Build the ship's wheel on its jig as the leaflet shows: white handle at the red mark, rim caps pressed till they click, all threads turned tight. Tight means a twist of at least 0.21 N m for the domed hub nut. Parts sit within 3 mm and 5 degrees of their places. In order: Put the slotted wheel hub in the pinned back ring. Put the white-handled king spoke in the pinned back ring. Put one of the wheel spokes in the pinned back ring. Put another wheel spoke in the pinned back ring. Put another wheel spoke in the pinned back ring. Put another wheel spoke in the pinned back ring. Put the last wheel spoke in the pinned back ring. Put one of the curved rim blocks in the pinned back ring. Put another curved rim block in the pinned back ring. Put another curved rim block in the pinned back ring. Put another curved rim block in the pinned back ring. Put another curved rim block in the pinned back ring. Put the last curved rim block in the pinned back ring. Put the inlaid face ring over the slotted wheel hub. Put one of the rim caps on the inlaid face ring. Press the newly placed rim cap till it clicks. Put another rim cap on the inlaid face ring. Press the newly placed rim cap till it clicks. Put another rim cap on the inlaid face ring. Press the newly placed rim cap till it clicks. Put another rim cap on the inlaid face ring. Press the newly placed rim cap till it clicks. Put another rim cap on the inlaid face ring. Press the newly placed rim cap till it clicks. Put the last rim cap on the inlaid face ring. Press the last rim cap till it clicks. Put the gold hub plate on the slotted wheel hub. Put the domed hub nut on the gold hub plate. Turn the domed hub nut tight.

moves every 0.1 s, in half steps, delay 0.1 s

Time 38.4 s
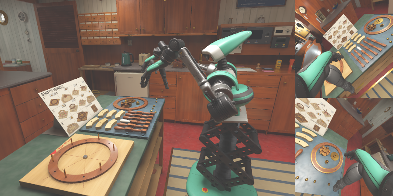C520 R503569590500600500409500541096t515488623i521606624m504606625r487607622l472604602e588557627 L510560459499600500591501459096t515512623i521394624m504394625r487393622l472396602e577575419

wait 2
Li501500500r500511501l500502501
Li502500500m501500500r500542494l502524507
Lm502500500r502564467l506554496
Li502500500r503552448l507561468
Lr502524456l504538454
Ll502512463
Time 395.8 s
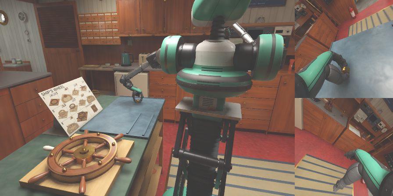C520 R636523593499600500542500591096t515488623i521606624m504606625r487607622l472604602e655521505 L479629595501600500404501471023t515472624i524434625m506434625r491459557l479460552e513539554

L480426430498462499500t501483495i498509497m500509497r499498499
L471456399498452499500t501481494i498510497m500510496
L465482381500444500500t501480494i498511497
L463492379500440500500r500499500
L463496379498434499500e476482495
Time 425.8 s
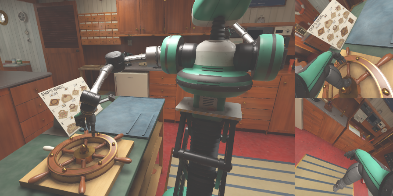C520 R636523593499600500542500591096t515488623i521606624m504606625r487607622l472604602e655521505 L431607438500600500559500420060t515491624i524416626m506416625r490460566l479461559e456533491

L531488626501552498500
L531488624501554498500
L531486624501554498500
L531488626501552498500
L529488625503550499500
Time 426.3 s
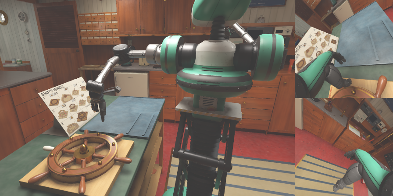C520 R636523593499600500542500591096t515488623i521606624m504606625r487607622l472604602e655521505 L439603471500600500518500402060t515491624i524416626m506416625r490460566l479461559e464525517

L528488620503546499500
L526488609501538498500
L524490597501528498500
L520490581503520499500
L515492566503512499500
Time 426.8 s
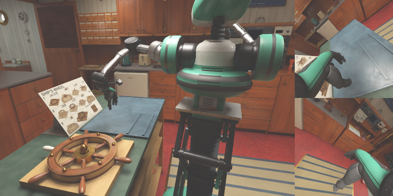C520 R636523593499600500542500591096t515488623i521606624m504606625r487607622l472604602e655521505 L446600501500600500481500402060t515491624i524416626m506416625r490460566l479461559e479516536

L509496544500506500500
L504498519
hold
hold
hold
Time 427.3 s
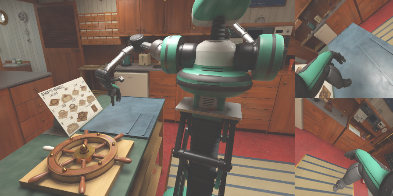C520 R636523593499600500542500591096t515488623i521606624m504606625r487607622l472604602e655521505 L449599511500600500475500403060t515491624i524416626m506416625r490460566l479461559e485513541

hold
hold
hold
hold
hold
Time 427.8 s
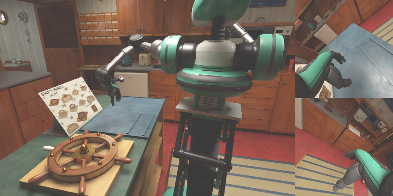C520 R636523593499600500542500591096t515488623i521606624m504606625r487607622l472604602e655521505 L449599511500600501475501403060t515491624i524416626m506416625r490460566l479461559e485513541

hold
hold
hold
hold
hold
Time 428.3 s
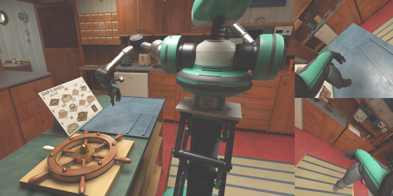C520 R636523593499600500542500591096t515488623i521606624m504606625r487607622l472604602e655521505 L449599511500600501475501403060t515491624i524416626m506416625r490460566l479461559e485513541

done
